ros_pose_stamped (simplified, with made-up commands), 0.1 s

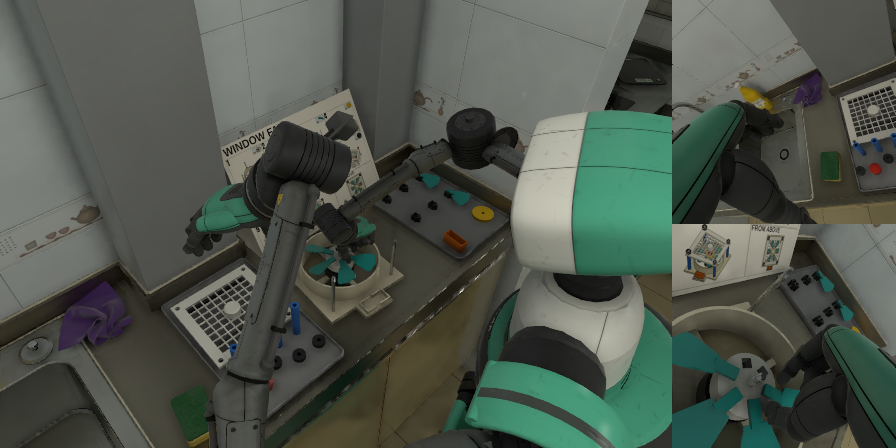R 478 -224 858, -7 -6 -100, 10 -99 5, 11, tips 15 27 124, 15 63 126, 7 45 64, -10 42 56, -22 41 51. L 424 172 1247, 0 0 -100, -100 0 0, 96, tips 15 12 123, 21 -106 124, 4 -106 125, -13 -107 122, -28 -104 102. Base. Camera 110 507 1719, 36 -64 -69, -87 -49 1
right_pose: {position: {x: 0.4781, y: -0.2242, z: 0.8583}, orientation: {x: 0.998, y: 0.049, z: -0.036, w: 0.027}}
right_gripper: {position: 0.0112}
right_thumb: {thumb_x: 0.0153, thumb_y: 0.0275, thumb_z: 0.1237}
right_index: {index_x: 0.0152, index_y: 0.0626, index_z: 0.1256}
right_middle: {middle_x: 0.0069, middle_y: 0.0447, middle_z: 0.0638}
right_ring: {ring_x: -0.0101, ring_y: 0.0422, ring_z: 0.0562}
right_little: {little_x: -0.0217, little_y: 0.0415, little_z: 0.0512}
left_pose: {position: {x: 0.4240, y: 0.1720, z: 1.2469}, orientation: {x: 0.707, y: -0.707, z: 0.001, w: 0.000}}
left_gripper: {position: 0.0960}
left_thumb: {thumb_x: 0.0151, thumb_y: 0.0120, thumb_z: 0.1231}
left_index: {index_x: 0.0211, index_y: -0.1057, index_z: 0.1242}
left_middle: {middle_x: 0.0040, middle_y: -0.1062, middle_z: 0.1253}
left_ring: {ring_x: -0.0125, ring_y: -0.1069, ring_z: 0.1216}
left_little: {little_x: -0.0281, little_y: -0.1044, little_z: 0.1022}
base: {forward: 0.0000, left: 0.0000, turn_left: 0.000}

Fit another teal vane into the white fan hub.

right_pose: {position: {x: 0.4758, y: -0.2349, z: 0.8759}, orientation: {x: 0.998, y: 0.041, z: -0.032, w: 0.026}}
right_gripper: {position: 0.0130}
right_thumb: {thumb_x: 0.0153, thumb_y: 0.0275, thumb_z: 0.1247}
right_index: {index_x: 0.0152, index_y: 0.0656, index_z: 0.1256}
right_middle: {middle_x: 0.0069, middle_y: 0.0457, middle_z: 0.0678}
right_ring: {ring_x: -0.0101, ring_y: 0.0422, ring_z: 0.0602}
right_little: {little_x: -0.0217, little_y: 0.0405, little_z: 0.0522}
left_pose: {position: {x: 0.4236, y: 0.1722, z: 1.2470}, orientation: {x: 0.707, y: -0.707, z: 0.001, w: 0.000}}
